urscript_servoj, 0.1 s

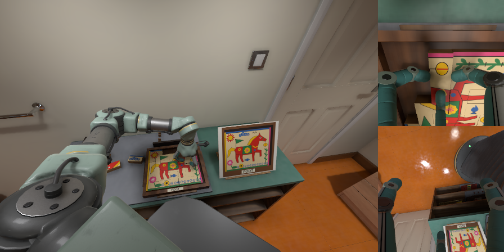R joints 115 85 -83 136 -120 142 90, 266 -383 1098, 0 0 -100, 0 100 0, 142, tips 0 -82 147, 71 41 147, -71 41 147. L joints 63 51 -82 110 -142 100 -82, 436 261 806, 0 0 -100, -34 -94 0, 37, tips 0 27 133, 24 -14 133, -21 -13 133. Torso joints 376. Base. Camera 96 43 1417, 63 39 -68, 52 -85 0
servoj([2.0061, 1.4863, -1.4543, 2.3693, -2.0981, 2.4749, 1.5716]) # right
rq_move(0) # right
set_thumb([0.000, -0.082, 0.147]) # right
set_index([0.071, 0.041, 0.147]) # right
set_middle([-0.071, 0.041, 0.147]) # right
servoj([1.0949, 0.8893, -1.4360, 1.9145, -2.4705, 1.7430, -1.4248]) # left
rq_move(189) # left
set_thumb([0.000, 0.027, 0.133]) # left
set_index([0.024, -0.014, 0.133]) # left
set_middle([-0.021, -0.013, 0.133]) # left
set_torso([0.376])
set_base([0.000, 0.000, 0.0000])

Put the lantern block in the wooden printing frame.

servoj([1.0913, 0.8919, -1.4368, 1.9197, -2.4731, 1.7411, -1.4205]) # left
rq_move(215) # left
set_thumb([0.000, 0.021, 0.130]) # left
set_index([0.018, -0.007, 0.129]) # left
set_middle([-0.018, -0.011, 0.131]) # left
set_base([0.000, 0.000, -0.0001])
